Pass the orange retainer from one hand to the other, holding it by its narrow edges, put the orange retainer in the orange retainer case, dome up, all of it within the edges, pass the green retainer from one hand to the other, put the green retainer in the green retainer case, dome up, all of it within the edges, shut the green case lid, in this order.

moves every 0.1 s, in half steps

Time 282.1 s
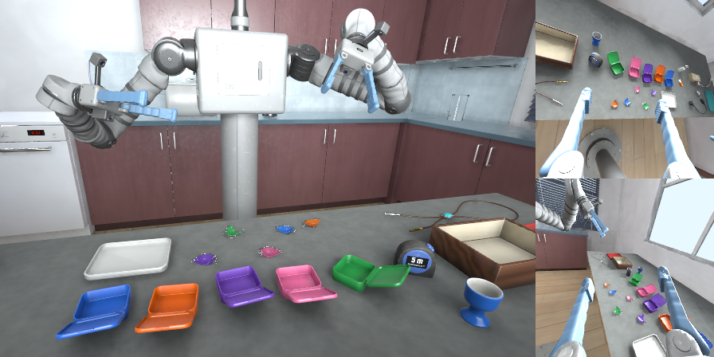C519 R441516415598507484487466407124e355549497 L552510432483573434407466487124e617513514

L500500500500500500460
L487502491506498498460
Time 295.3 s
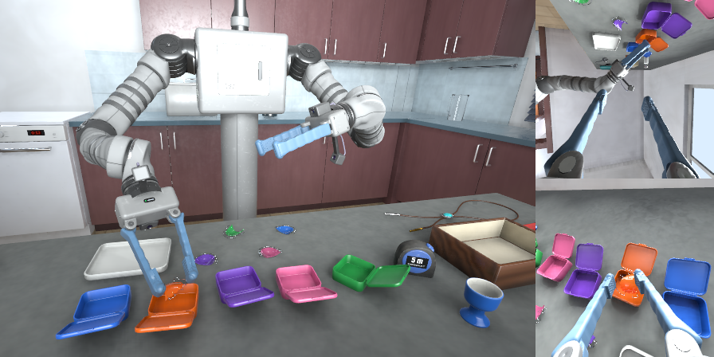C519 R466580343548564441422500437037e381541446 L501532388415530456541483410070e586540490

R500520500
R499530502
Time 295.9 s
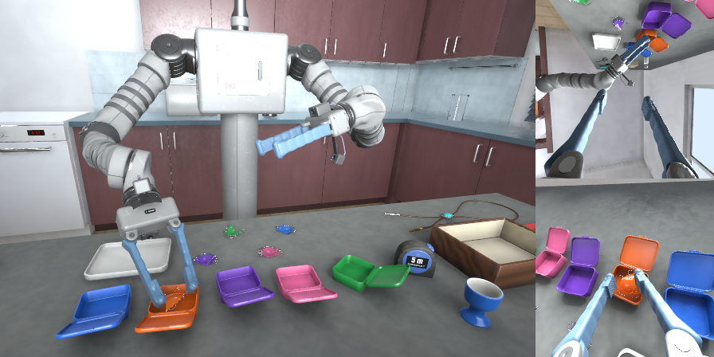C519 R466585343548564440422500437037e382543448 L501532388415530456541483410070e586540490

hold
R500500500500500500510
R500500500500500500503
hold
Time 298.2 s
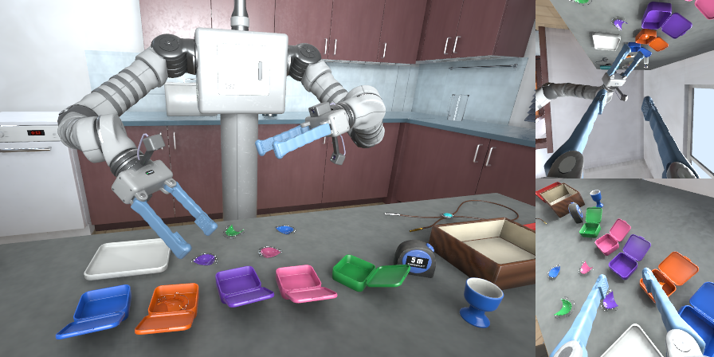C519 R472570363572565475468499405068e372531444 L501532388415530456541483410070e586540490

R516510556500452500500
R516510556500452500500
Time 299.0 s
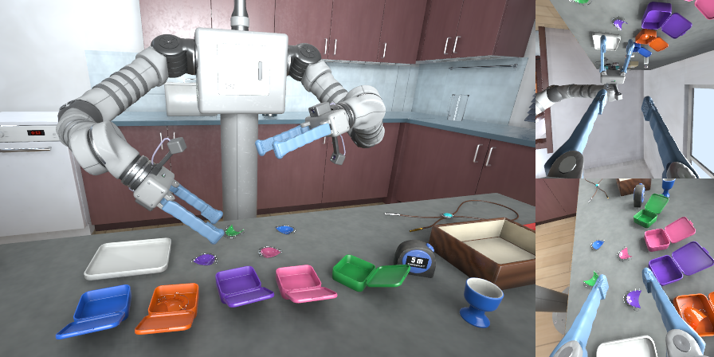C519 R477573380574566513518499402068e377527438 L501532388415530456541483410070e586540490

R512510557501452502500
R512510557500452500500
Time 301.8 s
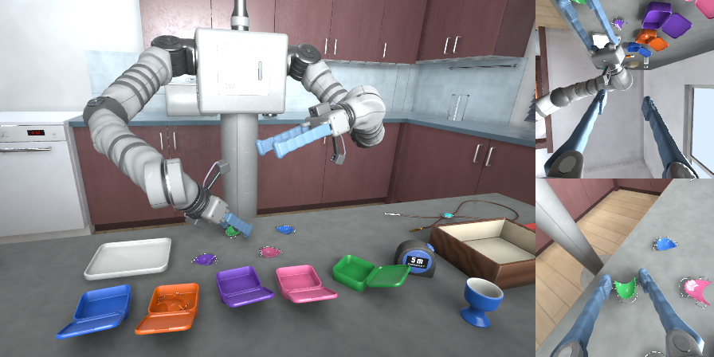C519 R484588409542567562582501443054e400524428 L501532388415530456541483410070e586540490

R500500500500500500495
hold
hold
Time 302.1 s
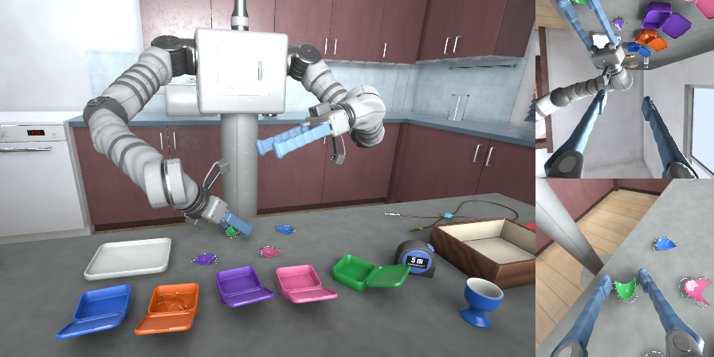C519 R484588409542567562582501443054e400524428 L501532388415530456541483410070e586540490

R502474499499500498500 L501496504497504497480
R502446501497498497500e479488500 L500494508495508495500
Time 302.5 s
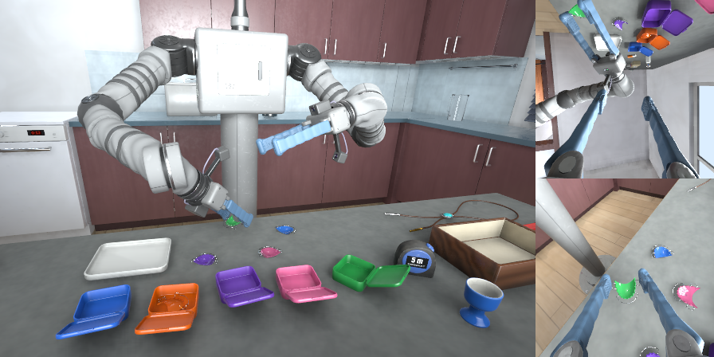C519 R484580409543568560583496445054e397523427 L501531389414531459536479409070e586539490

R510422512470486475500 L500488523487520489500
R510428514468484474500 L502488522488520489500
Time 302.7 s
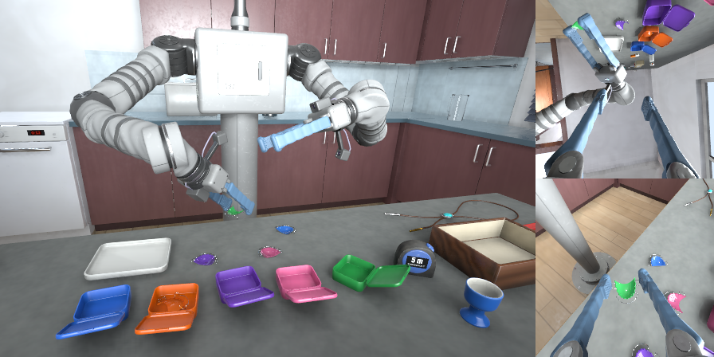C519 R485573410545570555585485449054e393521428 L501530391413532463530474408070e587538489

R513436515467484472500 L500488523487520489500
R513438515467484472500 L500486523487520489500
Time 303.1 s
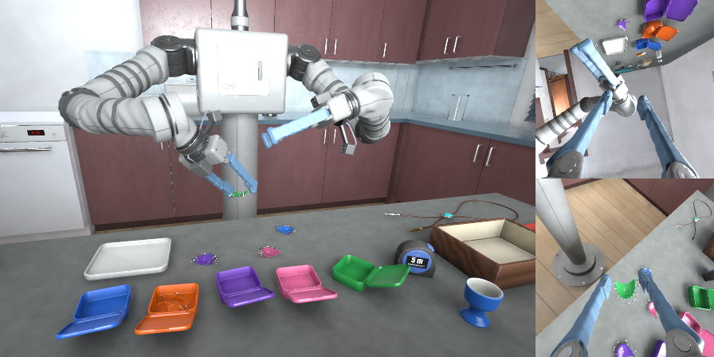C519 R487563413552572546585463462054e385520430 L501528395411535470517466408050e588536487

R512438513467482472500 L503488524488522489500
R513440515467482472500 L502488522488520489500
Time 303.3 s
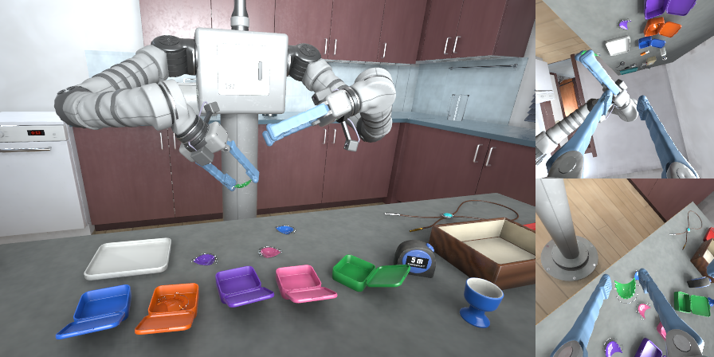C519 R488558414555572541583453471054e382519431 L501527397410537474511462408050e588534486

R513440515467484472500 L500488523487520489500
R513440515467484472500 L502488522486520487500
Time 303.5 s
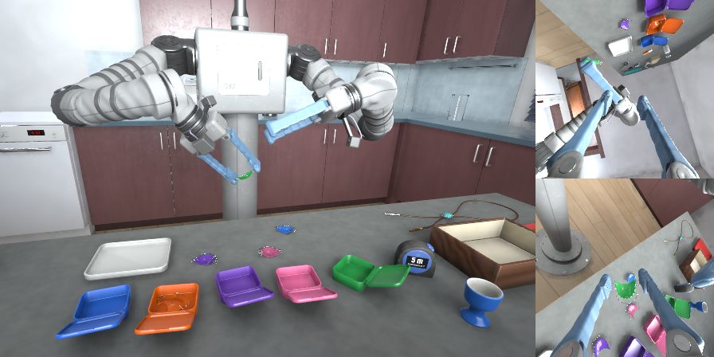C519 R489553415559572537580444479054e380518432 L501526399410538478505458409050e589533486

R512438513467484472500 L501486525486522487500
R513438515467482472500 L503488524487522489500
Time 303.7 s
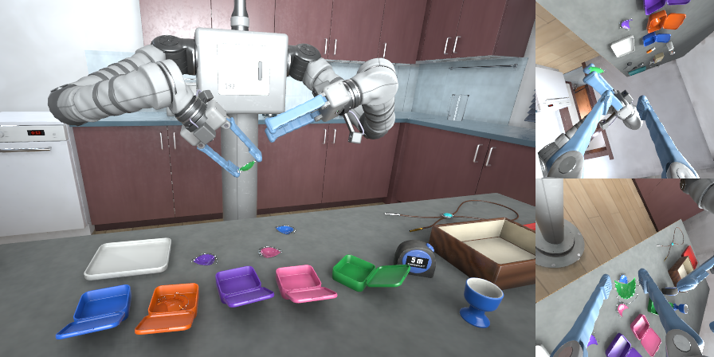C519 R490548416563570533577437489054e377518433 L502525401411541482497455411050e589531485

R513438515465484473500 L502486522487522489500
R513438515465484473500e479504514 L502488522488520489500
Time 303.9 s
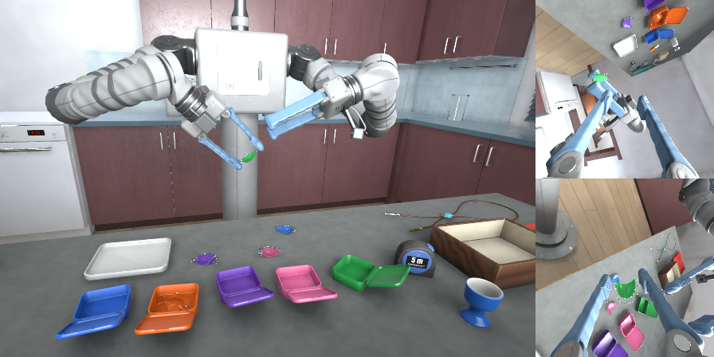C519 R491544417566569530573432497054e375517434 L502524403411542485492452413050e590530484

R515438515467484472500 L502488522488520489500
R513436515467484472500 L501488525488520489500
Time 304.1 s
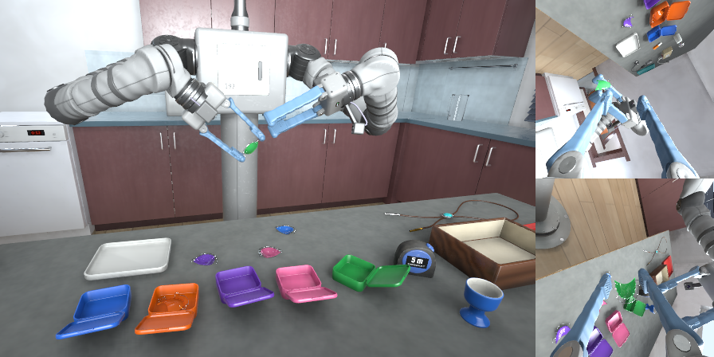C519 R492538419571566526566425509054e373518435 L502523405412545489484449416050e590528482

R513436515466484470500 L503488524487520489500
R513436515465484471500 L500486523486522487500
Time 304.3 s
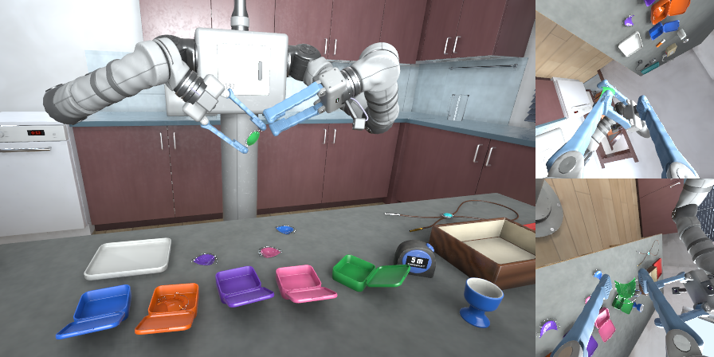C519 R493532420575562523559422520054e372518436 L502522407412548492478446419050e590526482

R513438515465482473500 L502486522486522487500
R512438513467484472500 L502488522488520489500
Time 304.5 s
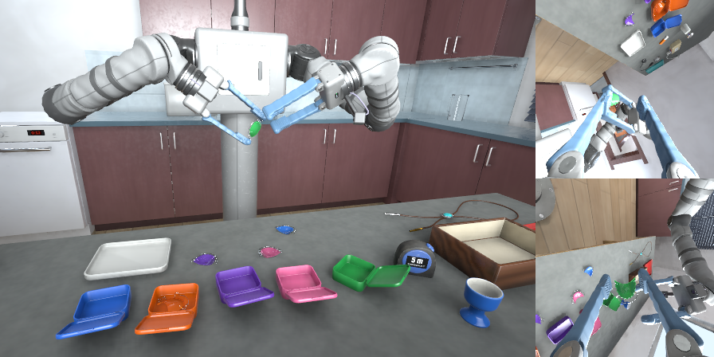C519 R494528421578559521553420528054e371518437 L502521408413550495473444422050e591524480

R512446513472484475500 L502490520489518491500
R510456512476488480500 L501492518491514492500
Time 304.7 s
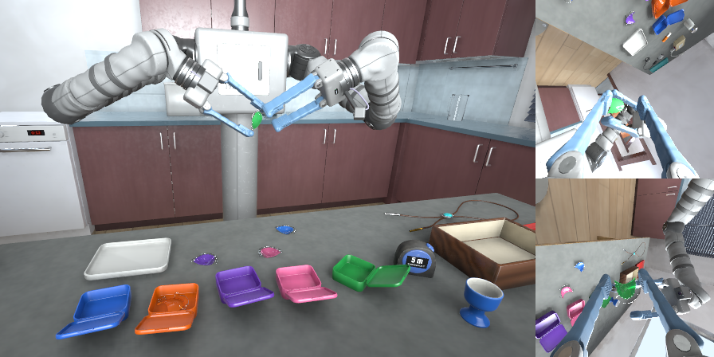C519 R495523422582554519544420540054e370518438 L502520410415553498466442426050e591522479

R506472507484492488500 L494492514495510495500
R503484503492496494500 L489496513
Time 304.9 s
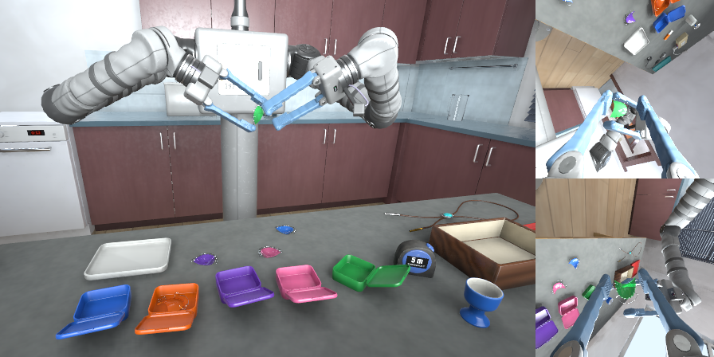C519 R496520423583553518541420544054e369518438 L502519412416554499463442428050e591521479

L488498510
hold
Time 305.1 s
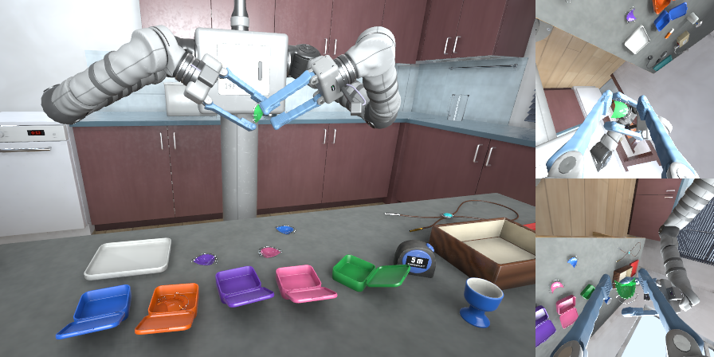C519 R496520423583552518540420545054e369518438 L501519412416554500463442428050e591521479

hold
hold
L490498507
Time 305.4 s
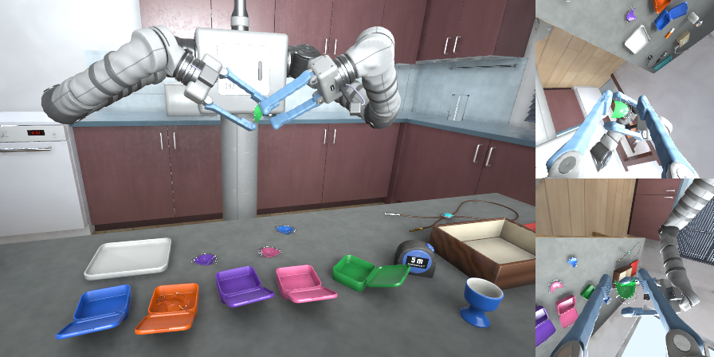C519 R496520423583552518540420545054e369518438 L501519412416554500463442428050e591521479

L477496513500502500500
L468496520
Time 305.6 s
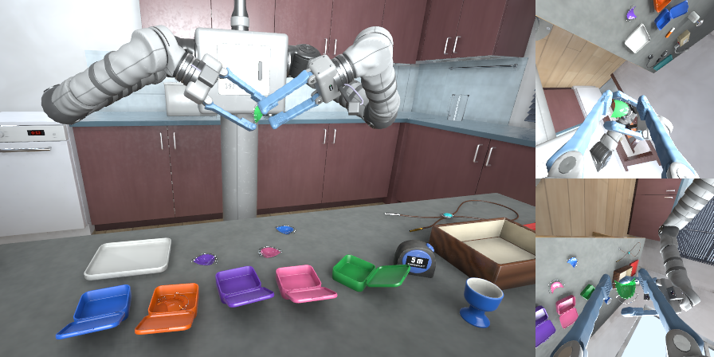C519 R496520423583552518540420545054e369518438 L500519413416554500463442428050e590522479

L468496520501504502500
L477498515
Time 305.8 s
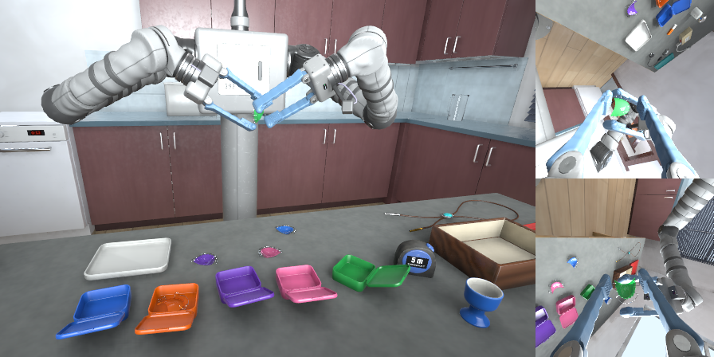C519 R496520423583552518540420545054e369518438 L497518415416554501462442428050e590522478

hold
hold
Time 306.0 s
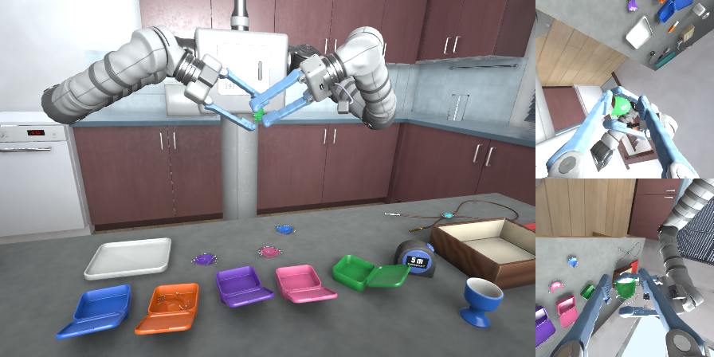C519 R496520423583552518540420545054e369518438 L495518416415553501462442428050e589522478

L498500501498500501483
hold
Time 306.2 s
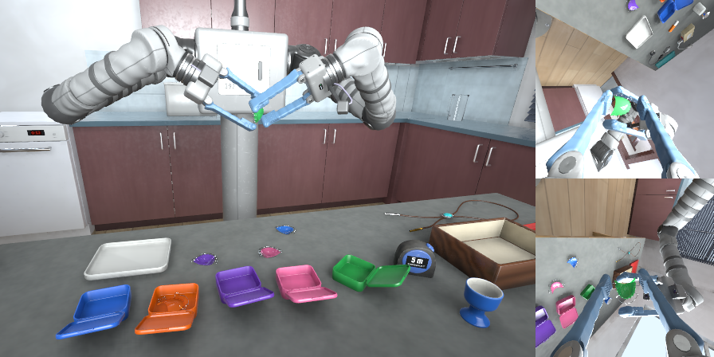C519 R496520423583552518540420545054e369518438 L495518416415553502462442428050e589523478

hold
hold
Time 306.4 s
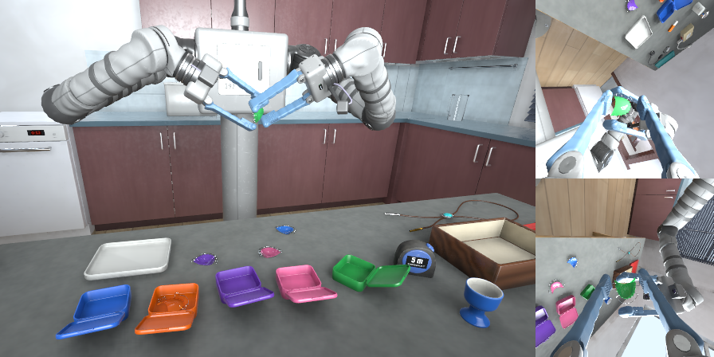C519 R496520423583552518540420545054e369518438 L495518416415553501462441429046e589523478

hold
R499500498
hold
L501500502502500499495
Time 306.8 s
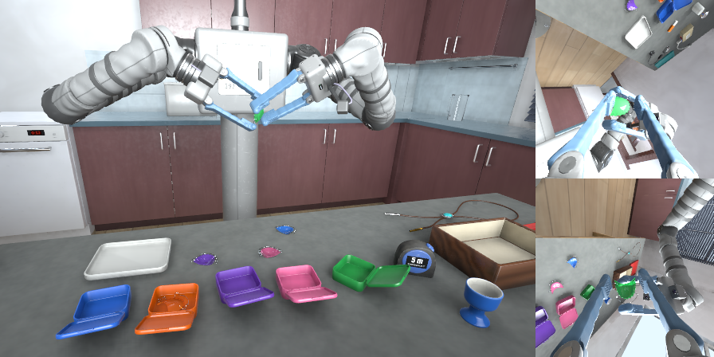C519 R496520423583552519540420545054e369518438 L495518416415553501462441429037e589523478

hold
hold
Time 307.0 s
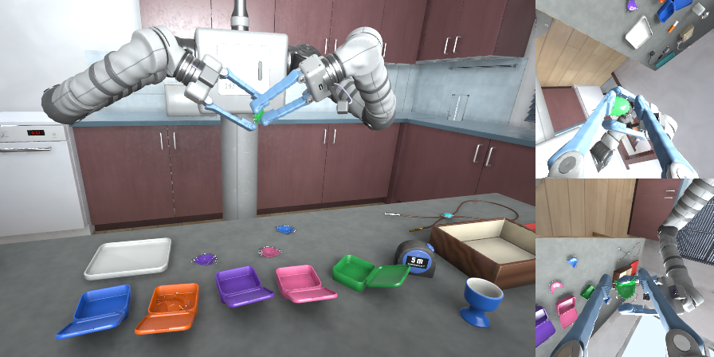C519 R496520423583552519540420545054e369518438 L495518416415553501462441428037e589523478

L501500502500500500500
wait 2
R499500498500502500516
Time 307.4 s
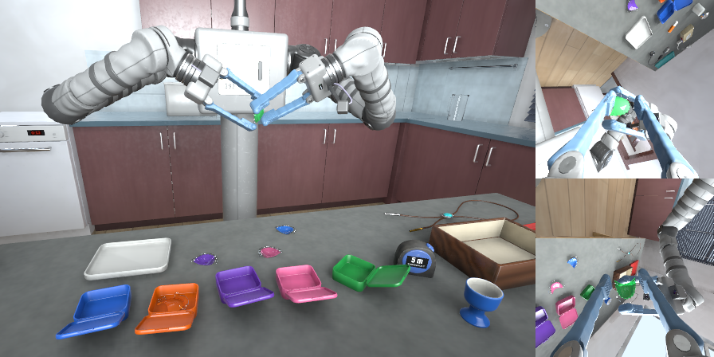C519 R496520423583552519540420545054e369518438 L495518416415553501462441428037e589523478

hold
hold
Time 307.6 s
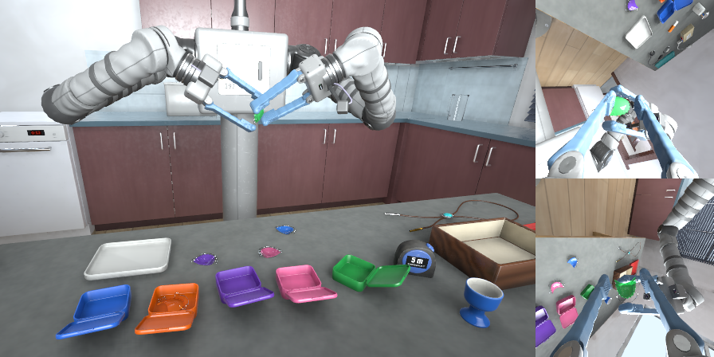C519 R496520423583552518540420545068e369518438 L495518416415553501462441429037e589523478

hold
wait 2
R491498507 L507500496
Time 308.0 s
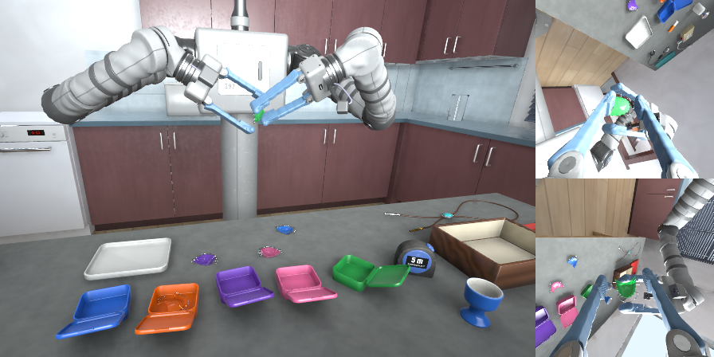C519 R496520423583552518540420545070e369518438 L495518416415553501462441429037e589523478

R475496515 L518502489
R451486518 L529512477496500495500
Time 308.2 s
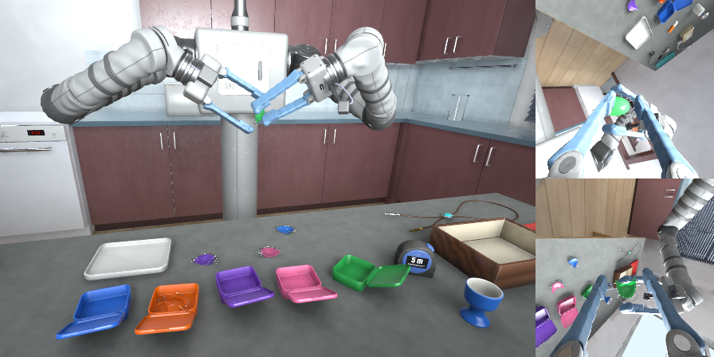C519 R495520423583552518540420545070e368518439 L496518416415553501462441429037e590522478

R427470508 L538528466491502484500
R410456499 L544546456483504471500
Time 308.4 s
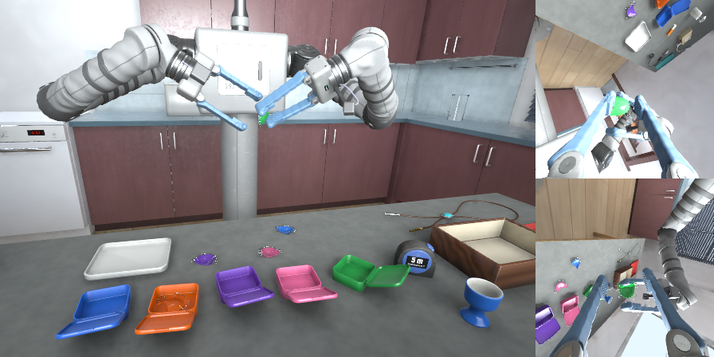C519 R490518425584552518540420545070e363516442 L499520413417555501460441430037e590522478

R402446491 L550556450479504462500
R417452493 L554562447478504459500
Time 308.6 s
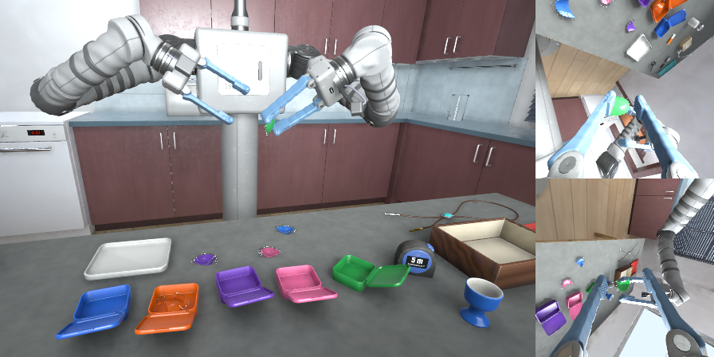C519 R482514424584552517540420545070e357512445 L503524409422563498454441434037e590520476

R448470494 L555564445477504457500
R479486498 L554564443477504457500e486488481
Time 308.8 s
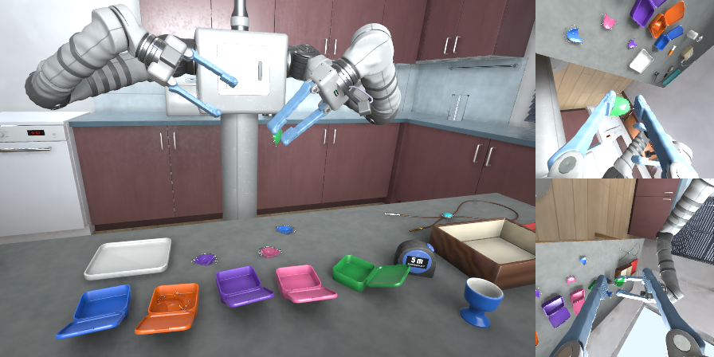C519 R476511424584552517540420545070e353509448 L506528406428569496448442437037e589518475

L554562443475504457500e483494484
L556562442475502457500
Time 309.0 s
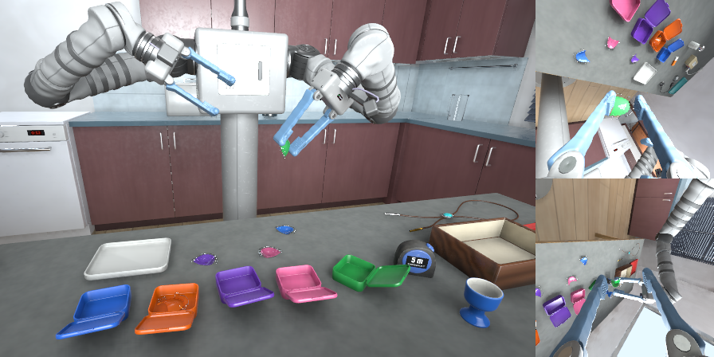C519 R475510424583552518540420545070e353509448 L511534401437577492440445441037e588517473

R500500500 L557562444475502457500
L556562442475504457500
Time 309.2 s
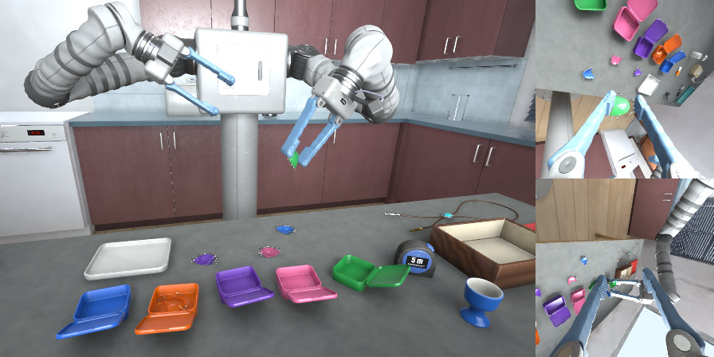C519 R475510424583552518540420545070e353509448 L516540395449585486432450446037e587517472

L556560442475504457500
L556560442475504457500
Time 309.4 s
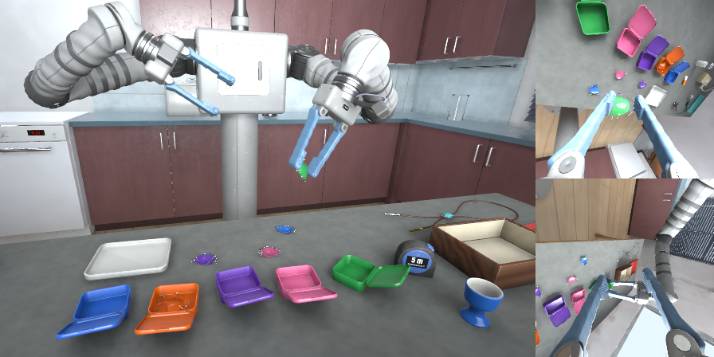C519 R475510424583552518540420545070e353509448 L521545391459589481425455451037e585517472

L555560445477504457500
L555560445475504457500
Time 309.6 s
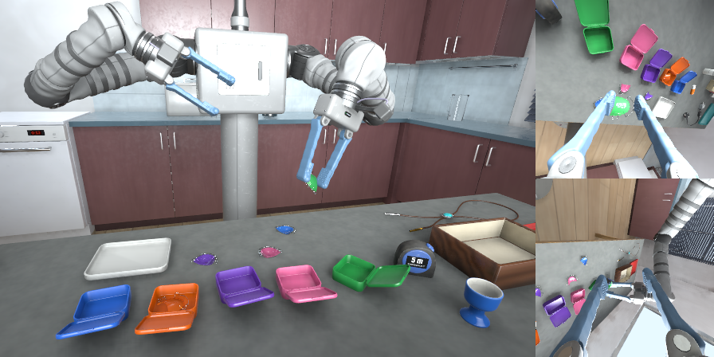C519 R475510424583552518540420545070e353509448 L526550386469592475420461455037e584518471

L554560443475504457500
L556560442475504457500
